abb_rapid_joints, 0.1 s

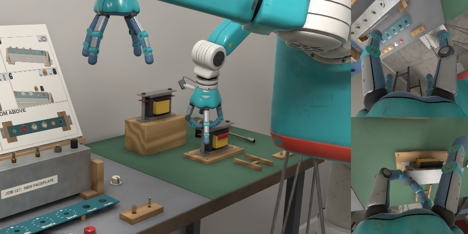R joints 87 51 -109 103 -101 61 43, 450 -260 939, 10 -16 -98, -86 -51 0, 5, tips 0 -9 110, 93 0 112, 0 10 111, -94 0 111. L joints 92 54 -68 103 -77 96 -21, 436 174 1190, 0 0 -100, 0 -100 0, 126, tips 0 73 123, 73 0 123, 0 -73 123, -73 0 123. Torso joints 561. Base. Camera -132 969 1324, 47 -85 -25, -87 -49 3
T_ROB_R: MoveAbsJ [86.9,51.3,-109.2,103.3,-101.1,61.0,42.6], vmax, fine, tool0;
T_ROB_R: g_MoveTo 5.5;
T_ROB_R: Set_thumb [0.0,-9.2,110.5];
T_ROB_R: Set_index [92.9,0.0,111.5];
T_ROB_R: Set_middle [0.0,9.6,110.6];
T_ROB_R: Set_ring [-94.1,0.0,110.5];
T_ROB_L: MoveAbsJ [91.9,54.3,-68.0,102.7,-76.6,96.1,-21.1], vmax, fine, tool0;
T_ROB_L: g_MoveTo 126.1;
T_ROB_L: Set_thumb [0.0,72.7,123.1];
T_ROB_L: Set_index [72.8,0.0,123.1];
T_ROB_L: Set_middle [0.0,-72.8,123.1];
T_ROB_L: Set_ring [-72.8,0.0,123.1];
Set_torso [561.4];
Set_base [0.0,0.0,0.0];

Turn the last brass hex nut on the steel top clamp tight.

T_ROB_R: MoveAbsJ [86.8,51.1,-109.0,102.9,-100.6,61.4,44.2], vmax, fine, tool0;
T_ROB_R: g_MoveTo 0.0;
T_ROB_R: Set_thumb [0.0,-4.8,108.9];
T_ROB_R: Set_index [93.2,0.0,110.4];
T_ROB_R: Set_middle [0.0,3.7,108.0];
T_ROB_R: Set_ring [-93.1,0.0,111.5];
Set_base [0.1,0.0,0.0];
